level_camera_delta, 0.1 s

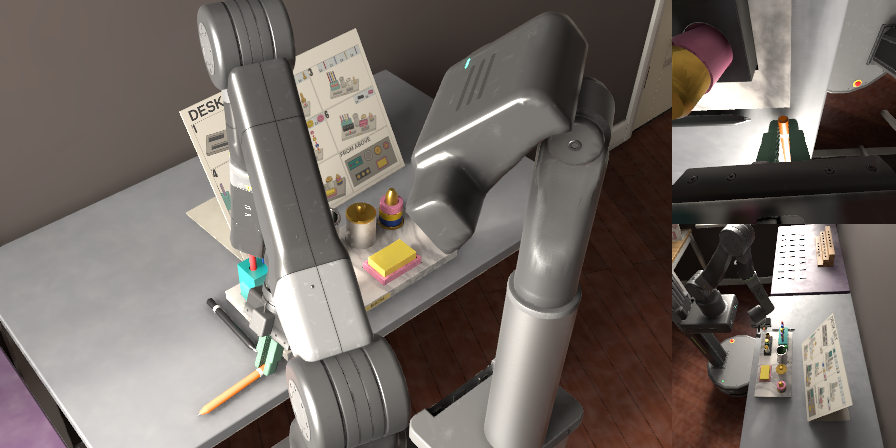R -131 1106 890, -25 94 -23, 67 0 -74, 11. Base. Camera 1926, -1 67 74, 100 2 0

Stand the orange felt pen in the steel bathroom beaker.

R502471504507494500489 B500500500
